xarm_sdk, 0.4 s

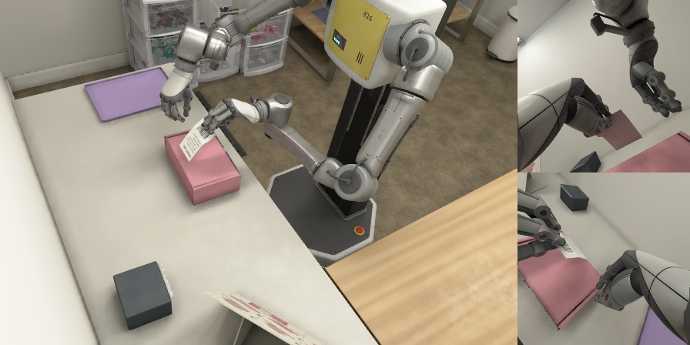R 628 -128 146, -18 4 -98, 94 31 -16, 6, tips 17 39 134, 25 62 135, 6 61 135, -11 63 132. L 601 -9 191, 86 -4 -50, -50 2 -87, 0, tips 18 -44 133, 24 -56 135, 6 -57 135, -11 -52 130. Base. Camera 1047 842 1095, -41 -52 -75, -86 50 11
right.set_servo_cartesian([627.9, -127.7, 145.6, -170.9, -5.1, 107.6])
right.set_gripper_position(48)
right.move_thumb(16.7, 39.5, 134.4)
right.move_index(24.7, 61.7, 135.5)
right.move_middle(6.3, 61.3, 134.8)
right.move_ring(-11.1, 62.6, 131.6)
left.set_servo_cartesian([600.5, -9.1, 190.8, -120.0, -0.1, -92.6])
left.set_gripper_position(0)
left.move_thumb(17.6, -44.3, 133.0)
left.move_index(24.0, -55.5, 135.3)
left.move_middle(6.1, -56.6, 134.8)
left.move_ring(-10.7, -51.5, 130.2)
base.move(0.0, 0.0, 0.0)

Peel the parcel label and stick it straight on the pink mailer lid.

right.set_servo_cartesian([627.8, -127.7, 145.6, -170.9, -5.0, 107.6])
right.set_gripper_position(46)
right.move_thumb(16.3, 39.6, 134.4)
right.move_index(24.5, 61.4, 134.8)
right.move_middle(6.3, 61.3, 134.9)
right.move_ring(-11.1, 62.7, 131.6)
left.set_servo_cartesian([601.1, -7.4, 189.7, -120.1, -0.1, -92.6])
left.move_thumb(10.6, -58.3, 127.0)
left.move_index(22.7, -44.8, 130.5)
left.move_middle(6.3, -52.0, 132.5)
left.move_ring(-10.8, -51.1, 129.9)
